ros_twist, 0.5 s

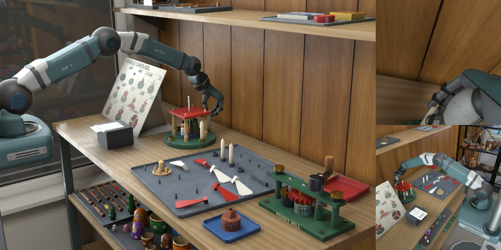R 812 68 102, -2 32 -95, 91 -38 -15, 6, tips 15 35 124, 25 57 125, 6 56 125. Base. Camera -173 -1428 637, 48 82 -31, 86 -51 -3

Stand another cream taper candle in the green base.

twist: {linear: {x: -0.003, y: 0.000, z: -0.003}, angular: {x: 0.03, y: 0.04, z: -0.05}}
gripper: {position: 0.000}
thumb: {thumb_x: 0.002, thumb_y: 0.018, thumb_z: -0.006}
index: {index_x: -0.001, index_y: -0.008, index_z: -0.003}
middle: {middle_x: 0.000, middle_y: -0.007, middle_z: -0.005}
cmd_vel: {linear: {x: 0.000, y: 0.000}, angular: {z: 0.000}}
